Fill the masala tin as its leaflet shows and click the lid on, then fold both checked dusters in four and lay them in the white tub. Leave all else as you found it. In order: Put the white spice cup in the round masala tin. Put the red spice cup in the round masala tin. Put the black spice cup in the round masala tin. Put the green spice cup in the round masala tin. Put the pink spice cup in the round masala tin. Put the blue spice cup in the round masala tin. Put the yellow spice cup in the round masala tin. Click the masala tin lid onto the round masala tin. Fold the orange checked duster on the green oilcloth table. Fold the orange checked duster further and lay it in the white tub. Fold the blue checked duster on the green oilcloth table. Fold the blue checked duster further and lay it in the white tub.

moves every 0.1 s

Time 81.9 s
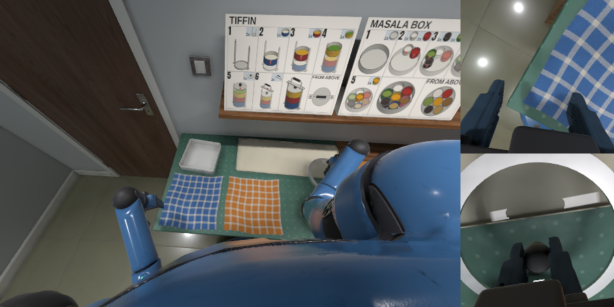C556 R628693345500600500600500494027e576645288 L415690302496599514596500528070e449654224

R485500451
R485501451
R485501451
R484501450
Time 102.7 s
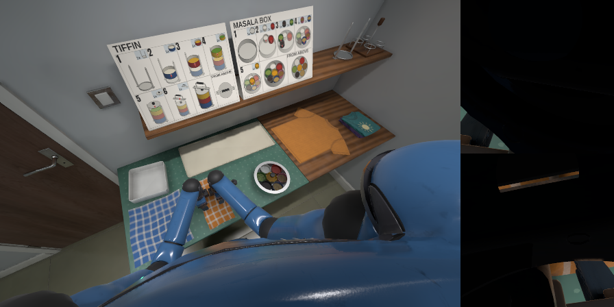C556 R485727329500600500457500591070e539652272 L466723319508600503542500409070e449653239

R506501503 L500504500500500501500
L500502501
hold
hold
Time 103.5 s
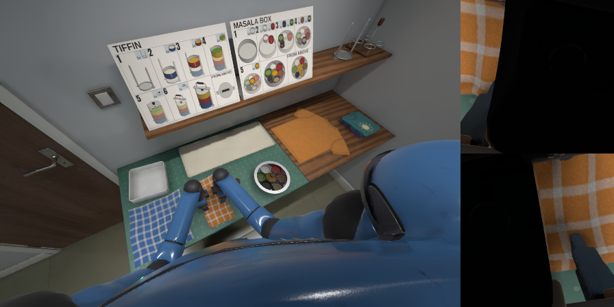C556 R487727331494600497457500590070e541652272 L466727320507600504542501409070e449653240

R504501502495500512500 L501504499500500499490
R504501501495500510500 L501502499499500499490
R504502501496500507490
L500502499
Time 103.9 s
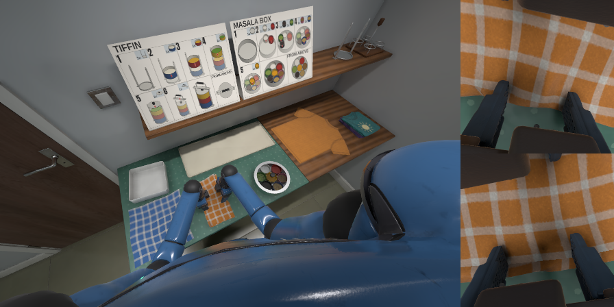C556 R488726331478597490458500591070e543653272 L466727320507600504542500409061e449653240

R502503500500500501490 L499501499500500500490
R501503500
R500503499 L499501499500499500490
R500503498499500499490 L498501499499499500490
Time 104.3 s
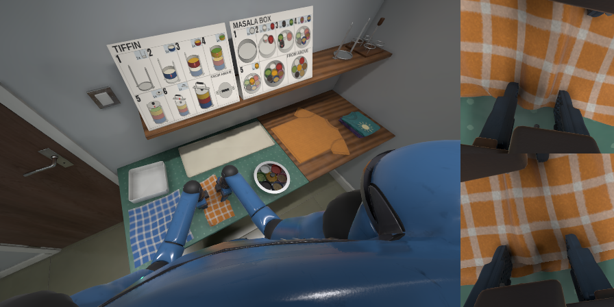C556 R487726331477597490458499591054e543653271 L465727319507600504543501410041e449653240

R500502498499500499490 L498501499499500500491
R501502499499500499490 L499501500
R501503499499500500490 L500501500500500500490
R502502499499500500490 L501501500500500500490
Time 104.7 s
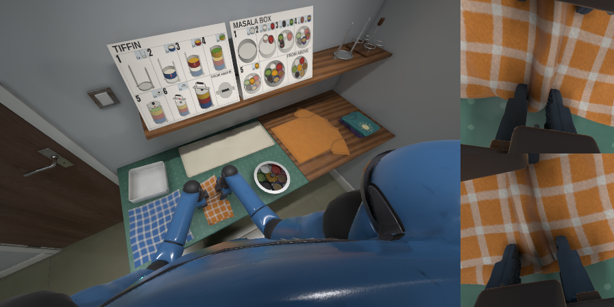C556 R487726331477597490458499591034e543653271 L465727319507600504543500409023e449653240

R503502499499500499490 L501501500500500500491
R503503499499500499490 L501501500
R503503499499500499490 L501501501500500500493
R503503499499500499490 L502501501500500500493
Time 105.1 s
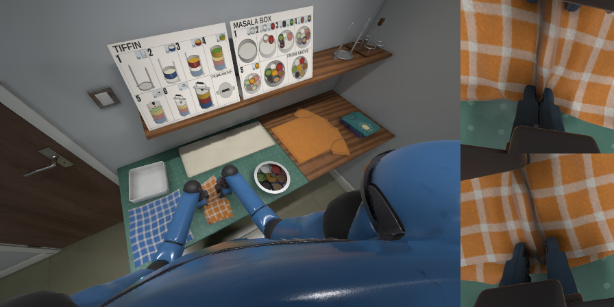C556 R488726332478597490457499590015e543653271 L466727320507600504542500409006e449653240

R503503499499500499490 L502501500500500500495
R503503498499500500494
R504503499499500500494 L502501500
hold
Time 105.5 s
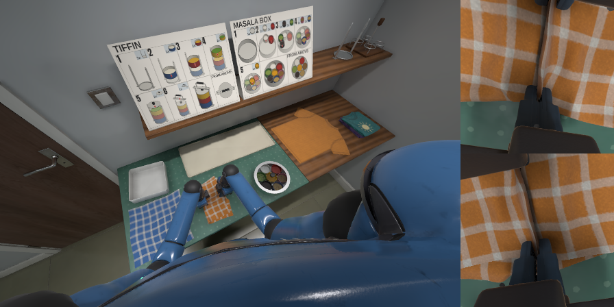C556 R488726332477597490457499590007e543653271 L466727320507600504543501410003e449653240

R503502499 L502500500
R503496499 L502494500
R503490500500500499500 L501488501
R501491501 L500490501
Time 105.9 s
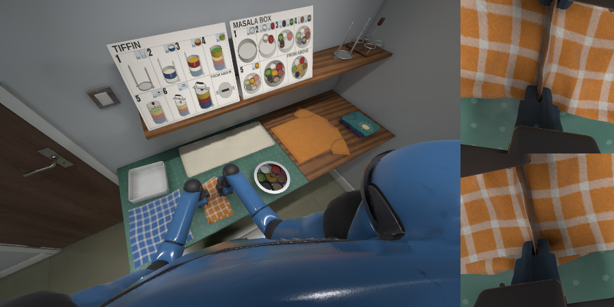C556 R489724331478597490457500590004e544653270 L466724320507600504543500409003e449653239

hold
R500499500
L500500500
R500497500 L500497500
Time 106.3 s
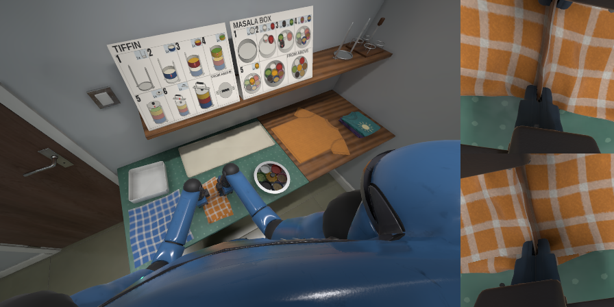C556 R489723331478597490457500590004e544653270 L466724320507600504543500409003e449653240

R501484500501500499500 L500484500500500499500
R502470499501500497500 L499469500501500497500
R502462499501500497500 L498461500501500496500
R501458499501500497500 L497458499501500497500
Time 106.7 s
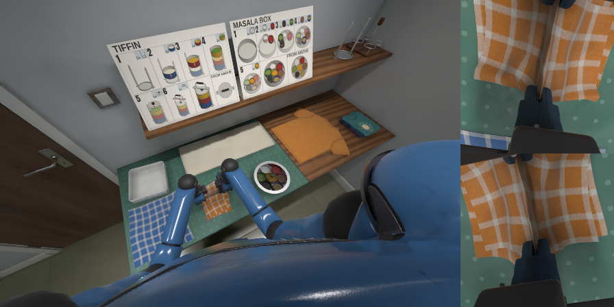C556 R489712331480598491457499590004e544653269 L466712320511599506542500409003e448653238

R500456499 L497457499500500498500
R498457499501501499500 L495457498500500500500
R494461497503503500500 L491461498503502501500
R490465494507504502500 L486466496507504503500
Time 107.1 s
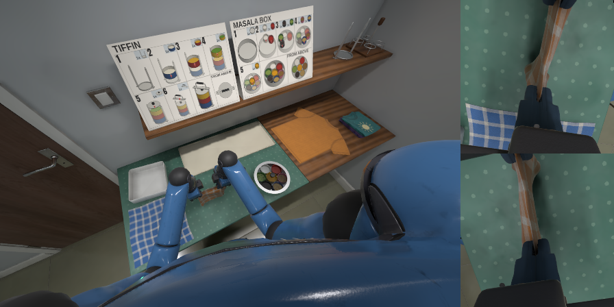C556 R488693330481598495459497591004e544653269 L464694319513599509541502409003e448653237

R486470490511506503500 L481470495511507504500
R482473487514509503500 L477473494514508505500
R479475486515509504500 L475476493515509505500
R478476486515509504500 L474476493515509505500
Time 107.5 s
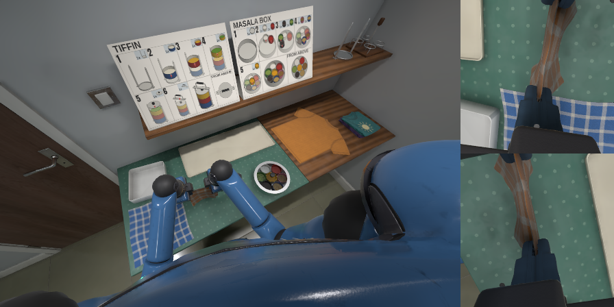C556 R479679324475595519472474593004e547654263 L454680317509595529528525407003e447654228

R478478486515509504500 L474476494515509505500
R479479487515509504500 L475477495515508505500
R482482489513507504500 L479481496512507505500
R486486491509505503500 L484485497509505504500
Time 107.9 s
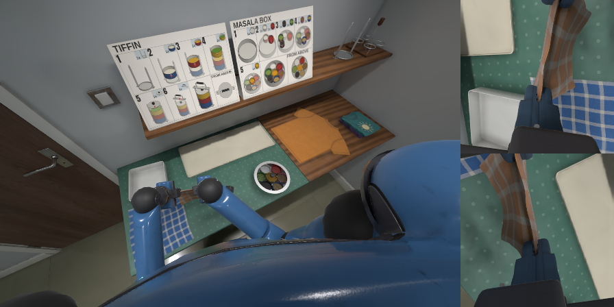C556 R470671319473587541485454588004e549654260 L444671315508589546514545412003e448653217

R493493495505503502500 L491492498505502502500
R498498499 L497498500502501501500
L499500501
hold
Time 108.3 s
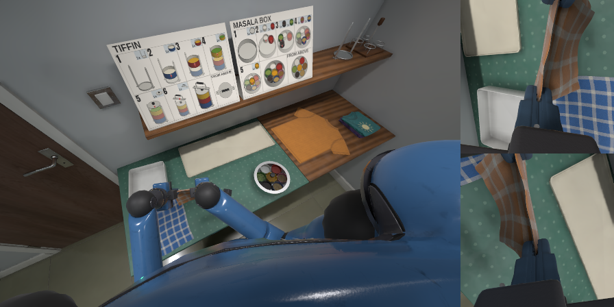C556 R469669318472586544487452587004e549654260 L443670314508587549512547413003e449653214

hold
R501500500500501499500
hold
R501501500 B502505503
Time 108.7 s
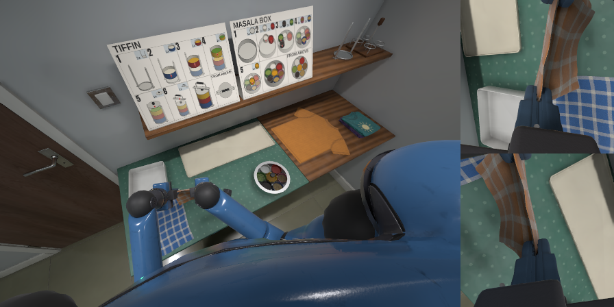C556 R469669318473586544488452587004e549654260 L443669314508587549512548413003e449653214

B507516510
B512530519
B517542527
B519550532
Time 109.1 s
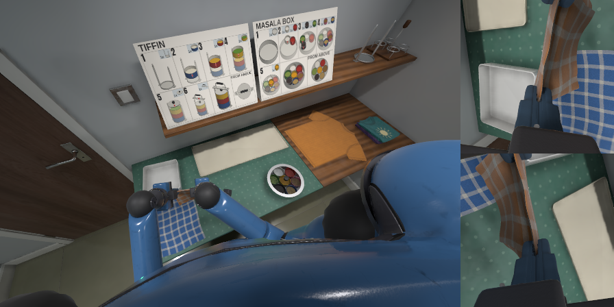C556 R468669318472586544488452587004e551654259 L442669314507587549512548413003e450653214

B520553533
B520550532
B518544529
B513534523
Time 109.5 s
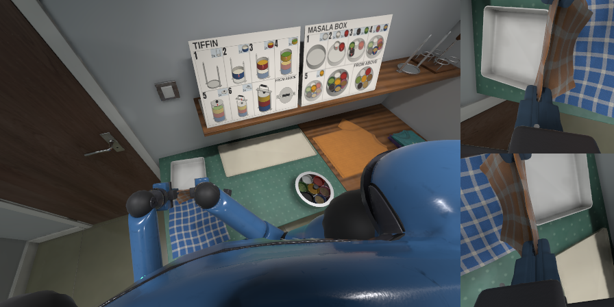C556 R470669318474586544487452587004e553654260 L444670314508587549513547413003e453653214

B507520514
hold
L504498500
hold
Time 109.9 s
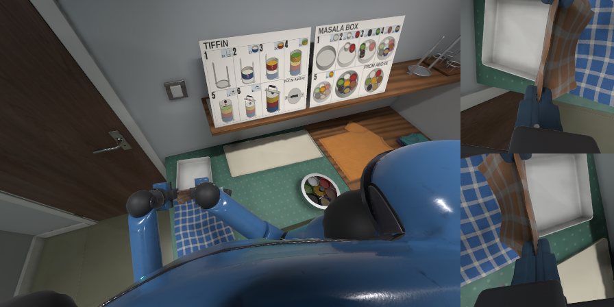C556 R469669318473586544488452587004e549654260 L443669314508587549512548413003e449653214

hold
hold
hold
hold
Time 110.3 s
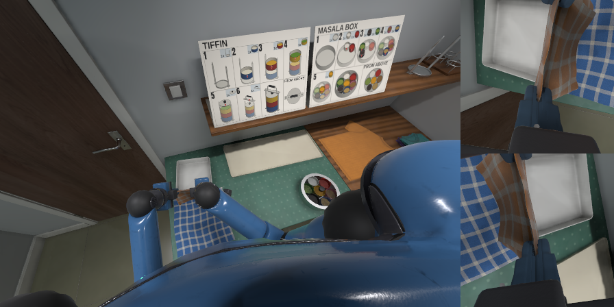C556 R469669318473586544488452587004e550654260 L443670314508587549512547413003e450653214

hold
hold
hold
R500500500500500500500 L500500500500500500500
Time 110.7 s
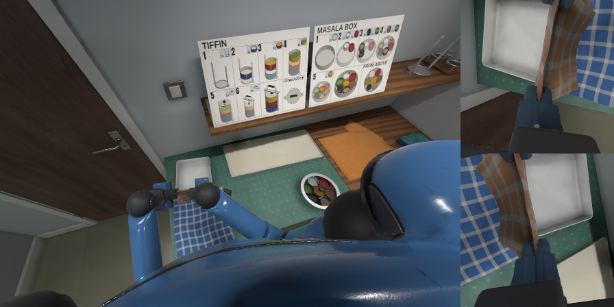C556 R469669318473586544488452587004e549654260 L443669314508587549512548413003e449653214

R499500500 L499500500
R499501500 L499501500
R500506500e500506500 L499505500e500506500
R501514500e500514500 L500513500e500514500
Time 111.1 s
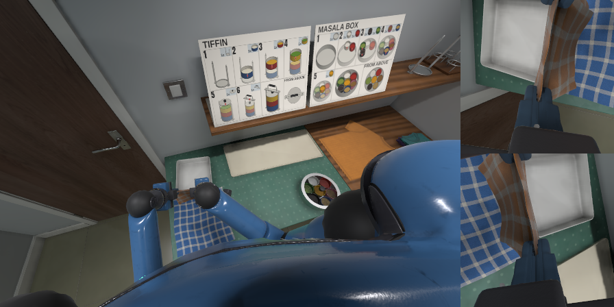C556 R469669318473586544488452587004e549653260 L443670314508587548512547413003e449652214

R501520500e500520500 L501520500e500519500
R501525500e502521499 L500525501e500520498
R500524500e502520499 L500524500e500520498
R500521500e501520500 L500521500e500520499
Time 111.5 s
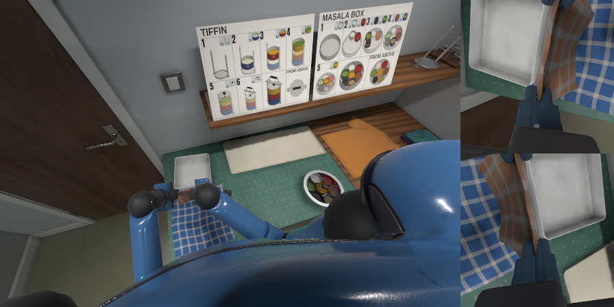C556 R469671318473586544488452587004e550653260 L443671314508587548512547413003e449651213

R500520500e500520500 L499520500e500520500
R500520500e500520500 L500519500e500520500
R501519500e500520500 L500519499e500520500
R501515500e498520501 L500516500e500520501
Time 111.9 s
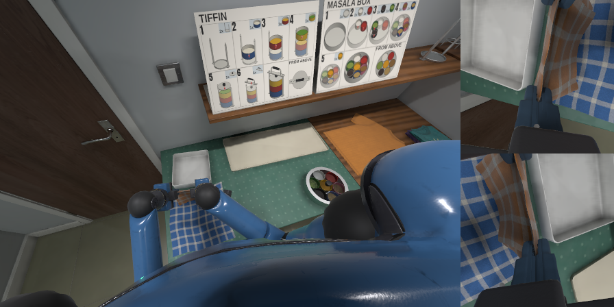C556 R469671318473586544488452587004e550653260 L443671314508587548512547413003e449651213

R500509500e497516501 L500509500e500516503
hold
hold
hold
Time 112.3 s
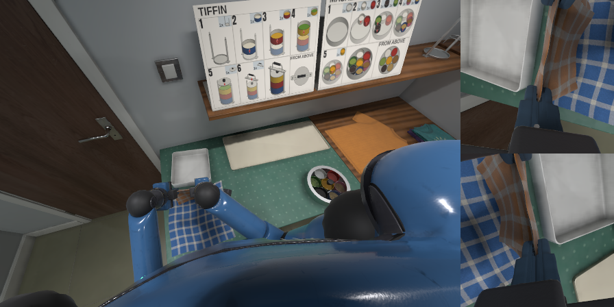C556 R469669318473586544488452587004e549654260 L443669314508587548512547413003e449653214

hold
hold
hold
hold
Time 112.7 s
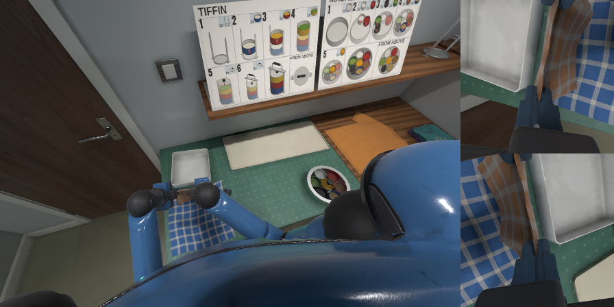C556 R469669318473586544488452587004e549654260 L443669314508587548512547413003e449653214

hold
hold
hold
R499505515 L497505515500499500500
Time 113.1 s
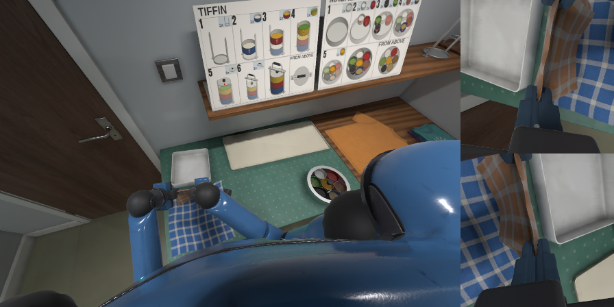C556 R468670319473586544488452587004e549654260 L443670315508587548513547413003e449653214

R497512532500499500500 L493512530
R495515541500498499500 L492515538501498500500
R495516543 L491516541500498500500
R495514542497499499500 L491514540497499500500
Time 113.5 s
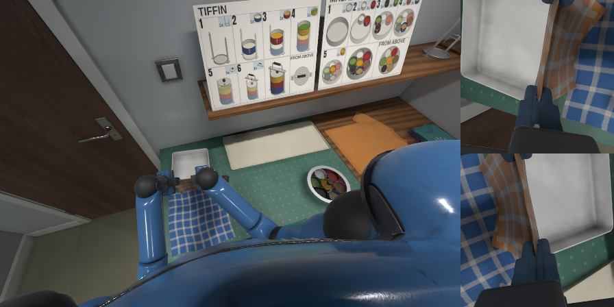C556 R466676336472586542485453587004e543653265 L440676332508588548514546413003e447654227

R495512540493500499500 L492512538494499500500
R496511539491500498500 L492511538491499499500
R496512539490500498500 L492511538489499499500
R495513538489501498500 L492513538488499499500
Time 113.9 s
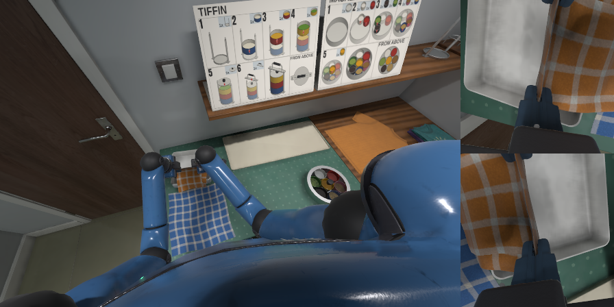C556 R463682353474592529484466593004e532650278 L437682349509593535516533407003e444651250

R496516536488501497500 L492515535488499499500
R497519531488500497500 L493518530488500498500
R498521526488500498500 L494521525488500498500
R498524522488500498500 L494524521488499499500
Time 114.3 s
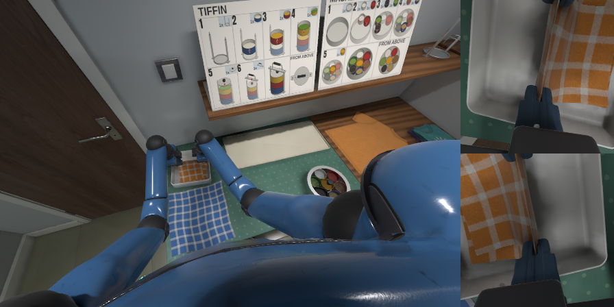C556 R461690366477597511483485597004e523643294 L435691362513598517516515403003e440643271

R498526520489500497500 L495526518489499499500
R499525518490501497500 L495525516490500499500
R500521514491501498528 L496521514491500499529
R501512509495500499500 L497511508
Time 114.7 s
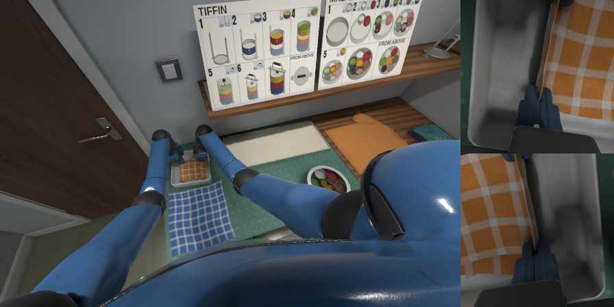C556 R460701373480598497483500599004e517632308 L434701368515599503517501401003e438632287

L498503503498499500500
R502500500 L498500500
R500499500 L499499500
R499499502
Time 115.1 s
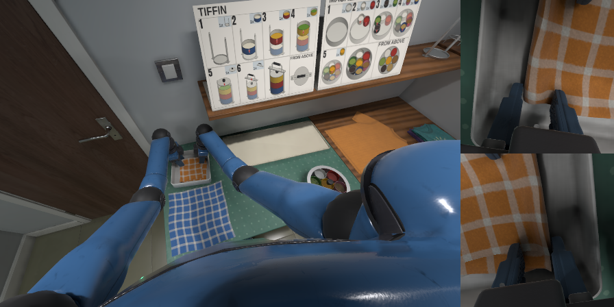C556 R460701374480598497483500599032e516630311 L433701369515599502517500402032e437629290

R499499503 L500499502
R499492504 L500492505
R499485505 L499484506501501500500
R499480503504500501500 L500480502505501501500
